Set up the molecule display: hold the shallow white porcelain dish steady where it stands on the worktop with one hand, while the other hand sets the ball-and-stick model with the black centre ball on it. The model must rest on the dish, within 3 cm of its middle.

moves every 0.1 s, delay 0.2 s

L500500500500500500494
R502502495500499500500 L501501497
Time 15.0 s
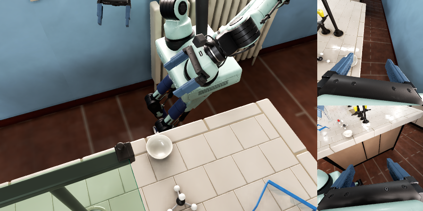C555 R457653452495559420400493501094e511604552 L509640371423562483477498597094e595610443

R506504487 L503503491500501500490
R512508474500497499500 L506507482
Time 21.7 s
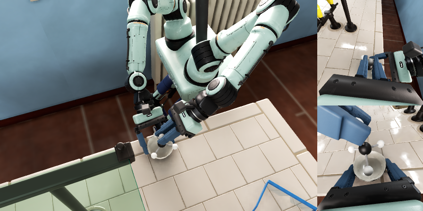C555 R502694342535557425409500458085e487631455 L500671341430566474469505595017e585606411

hold
hold
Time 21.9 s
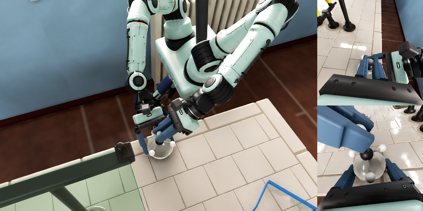C555 R502694342535557425409500458085e487631455 L499672342430566474469505595017e585606412

L501504499
L502507499
L503510499
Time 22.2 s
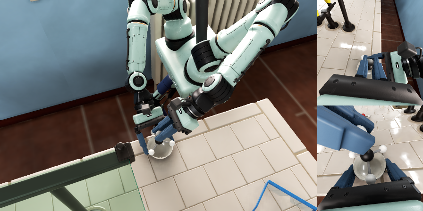C555 R502694342535557425409500458085e487631455 L499672342430566474469505595017e585606412

L503510499
L502508499
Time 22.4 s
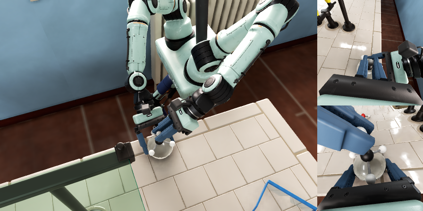C555 R502694342535557425409500458085e487631455 L499673342430566474469505595017e585607411

L501505500
L500503500
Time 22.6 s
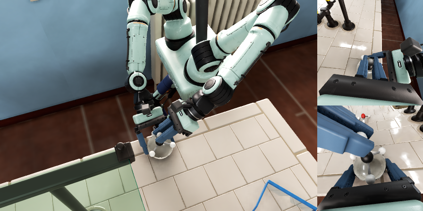C555 R502694342535557425409500458085e487631455 L500675342430566474469505595017e586607410

L500501500500500500514
hold
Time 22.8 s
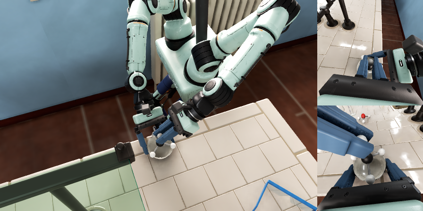C555 R502694342535557425409500458085e487631455 L500675342430566474469505595017e586607410

hold
hold
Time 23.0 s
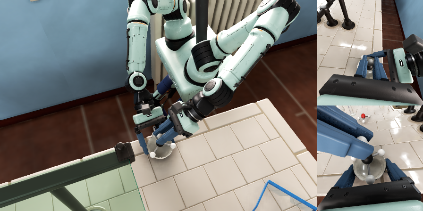C555 R502694342535557425409500458085e487631455 L500675342430566474469505595031e586607410

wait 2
R500500500500500500510 L505496502500500500507
R499500501 L510491504500500500524
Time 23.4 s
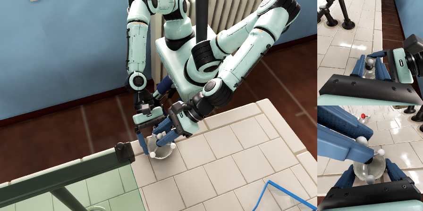C555 R502694342535557425409500458085e487631455 L500675342430566474469505595031e586607410

R497498505 L518483507
R494496511 L524476509500500500528
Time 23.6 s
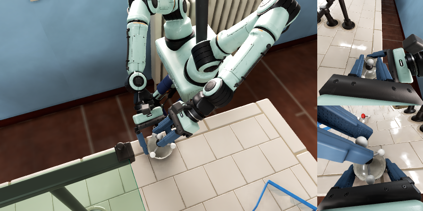C555 R502694342535557425409500458085e487631455 L501674342430566474469505595055e586607411

R491490518 L529468511
R488484523 L531463512500500500510
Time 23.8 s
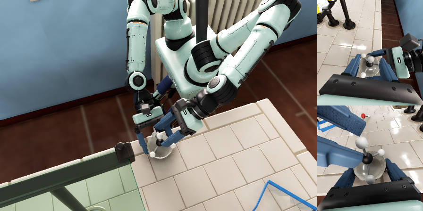C555 R501694344535557425409500458085e486631456 L504671343430566474469505595083e588607415

R487475528 L527467511
R486469531 L521475508
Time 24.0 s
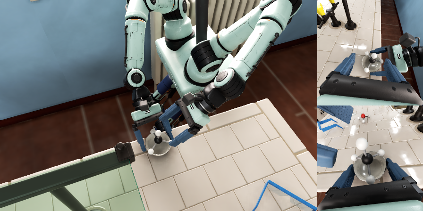C555 R500693346534557425409500458094e485629457 L508667345430566474469505595093e589607418

R487469527 L512486505
R489476521
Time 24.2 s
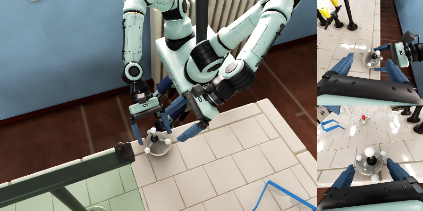C555 R498687352534556425409500458094e483624464 L513661347430566474469505595093e592607426

R495486512
hold
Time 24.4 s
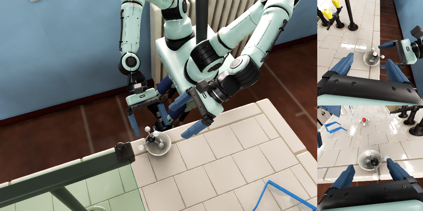C555 R495682356534556425409500458094e483620468 L515659347430566474469505595093e592607427

hold
hold
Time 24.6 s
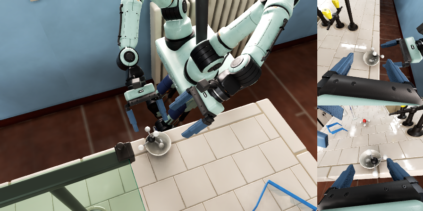C555 R495681357534556425409500458094e483619469 L515659347430566474469505595093e592607427

hold
L498503500500501501460
L496506500501503503460
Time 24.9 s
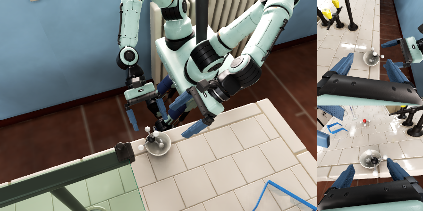C555 R495681357535557425409500458094e483618470 L515659347430566474469505595093e592607427

L491513500501506507460e516514481
L487520501502508510484e523521471
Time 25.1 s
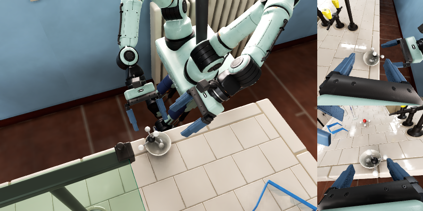C555 R495681357535557425409500458094e483619470 L514660347429565475470504595054e593608426

L483527501502511513500
L481530502503512515500
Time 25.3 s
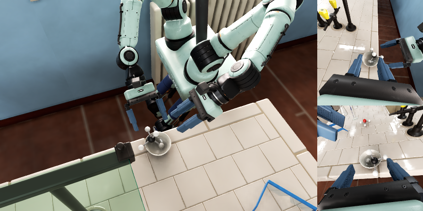C555 R495681357535557425409500458094e483619470 L513662347425562478474502597038e596611422

L480531501503513515500
L479529502503511513496
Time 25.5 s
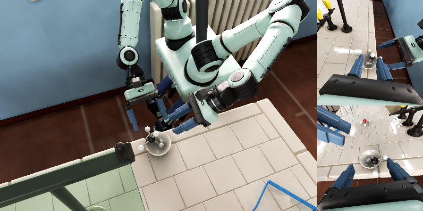C555 R495681357535557425409500458094e483618470 L510667348419556484480499598038e601616415

R500500500 L480524501502508509500
L480519501501505506497
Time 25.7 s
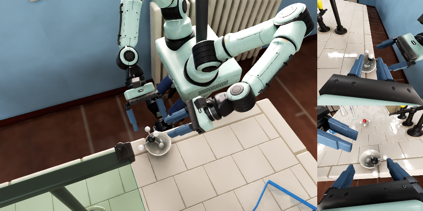C555 R495681357535557425409500458094e483618470 L506672348413549491488496599034e604623407

L480516500
L480514499
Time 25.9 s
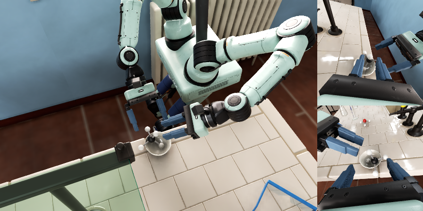C555 R495681357535557425409500458094e483618470 L503675348411546495491494599031e605627402

L482511499
L485509499
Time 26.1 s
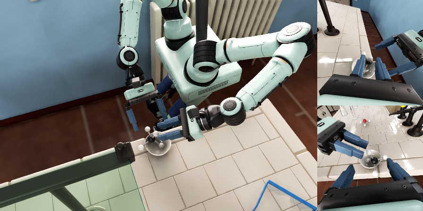C555 R495681357535557425409500458094e483618470 L500678348411545496492494600031e605628399

L490505500
L495503500500500500497
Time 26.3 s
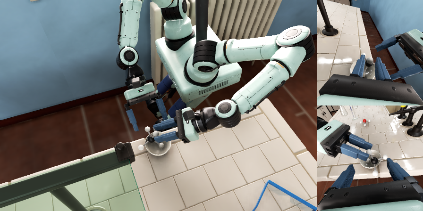C555 R495681357535557425409500458094e483618470 L497679348411545496492494600031e603629396

hold
L500501500500500500484
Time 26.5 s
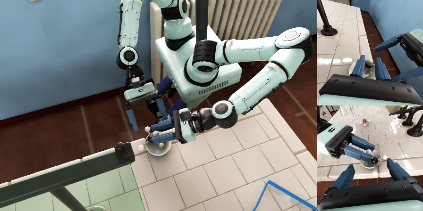C555 R495681357535557425409500458094e483618470 L496680348411545496492494600028e603629395

hold
hold
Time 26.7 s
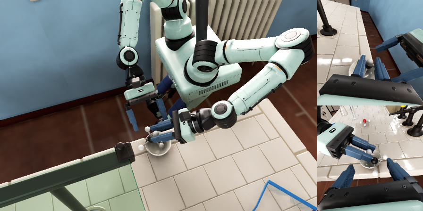C555 R495681357535557425409500458094e483618470 L496680348411545496493494600017e603629395

hold
L500500500500500500494
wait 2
L500492499500499499500
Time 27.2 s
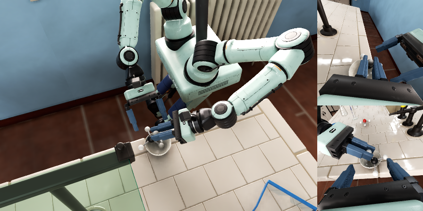C555 R495681357535557425409500458094e483618470 L496680348411545496492494600017e603629395

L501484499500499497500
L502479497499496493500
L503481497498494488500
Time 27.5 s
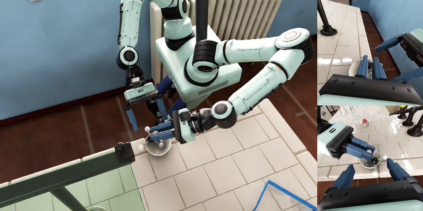C555 R495681357535557425409500458094e483618470 L496680348411545496492494600017e603629395

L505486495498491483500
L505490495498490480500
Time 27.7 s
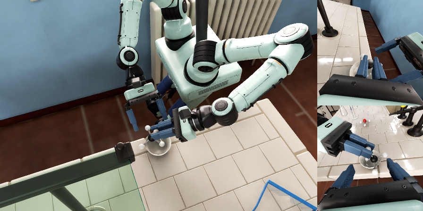C555 R495681357535557425409500458094e483618470 L496676347412547495491495599017e601625398

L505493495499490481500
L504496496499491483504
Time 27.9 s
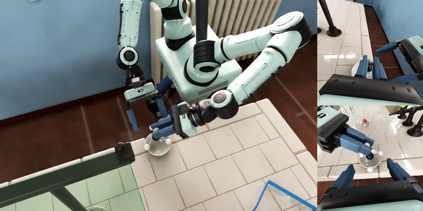C555 R495681357535557425409500458094e483618470 L497673347418556488484498599019e592613406

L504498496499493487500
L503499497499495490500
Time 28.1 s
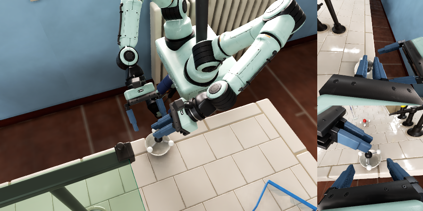C555 R495681357535557425409500458094e483618470 L498672346426565483479501598019e586607410

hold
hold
